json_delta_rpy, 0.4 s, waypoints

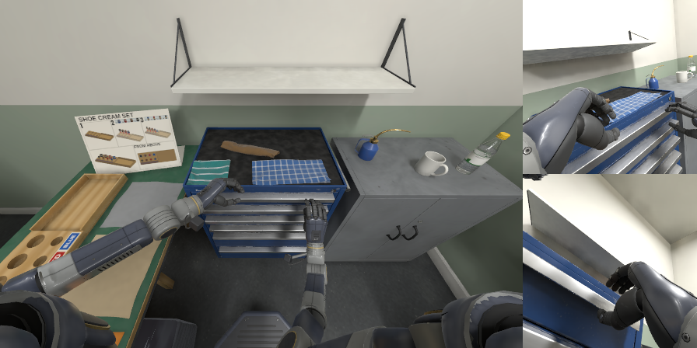R 510 -182 921, 100 0 -9, 9 0 100, 44, tips 15 18 124, 21 76 125, 4 76 126, -12 77 122, -27 79 109. L 476 79 1041, 29 -67 -69, -79 24 -57, 16, tips 15 -31 124, 21 -62 125, 4 -62 125, -13 -63 121, -27 -64 109. Base. Head 0 46. Camera 113 2 1518, 70 0 -72, 0 -100 0

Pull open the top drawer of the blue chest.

{"right": {"position": {"x": 41.6, "y": -2.6, "z": -0.4}, "rotation": {"roll": -0.1, "pitch": 5.5, "yaw": 0.1}, "grip": 0.46, "thumb": {"thumb_x": 0.1, "thumb_y": -0.1, "thumb_z": 0.0}, "ring": {"ring_x": 0.0, "ring_y": -0.3, "ring_z": 0.0}, "little": {"little_x": -0.1, "little_y": -0.2, "little_z": -0.1}}, "left": {"position": {"x": 0.2, "y": 0.0, "z": -0.1}, "rotation": {"roll": 0.1, "pitch": 0.1, "yaw": 0.0}, "thumb": {"thumb_x": 0.3, "thumb_y": 0.1, "thumb_z": 0.0}, "index": {"index_x": 0.0, "index_y": -0.4, "index_z": -0.1}, "middle": {"middle_x": 0.0, "middle_y": 0.1, "middle_z": 0.0}, "ring": {"ring_x": 0.0, "ring_y": -0.1, "ring_z": 0.0}, "little": {"little_x": 0.0, "little_y": -0.2, "little_z": 0.0}}, "base": {"forward": 0.1, "left": 0.0, "turn_left": 0.0}}
